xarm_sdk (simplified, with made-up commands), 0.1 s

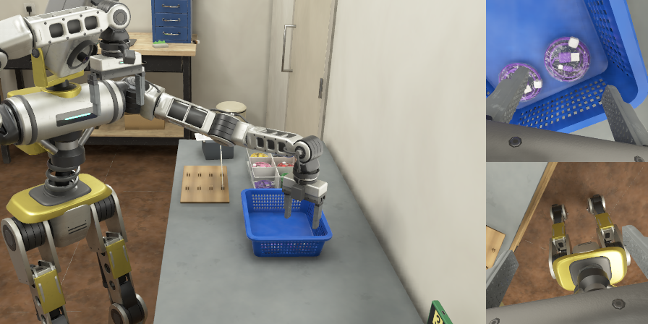R 278 22 419, 0 0 -100, 0 -100 0, 110. L 589 377 95, 0 0 -100, 99 13 0, 77. Base. Camera 1290 -627 805, -62 67 -41, 72 69 4
right.set_servo_cartesian([278.0, 22.2, 419.4, -180.0, 0.0, 0.0])
right.set_gripper_position(850)
left.set_servo_cartesian([589.1, 377.2, 95.2, 180.0, -0.2, 97.7])
left.set_gripper_position(597)
base.move(0.0, 0.0, 0.0)

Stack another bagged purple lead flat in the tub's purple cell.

right.set_servo_cartesian([278.1, 22.3, 419.4, -180.0, 0.0, 0.0])
left.set_servo_cartesian([590.0, 377.0, 61.6, 180.1, -0.2, 97.7])
base.move(-0.2, 0.0, 0.0)
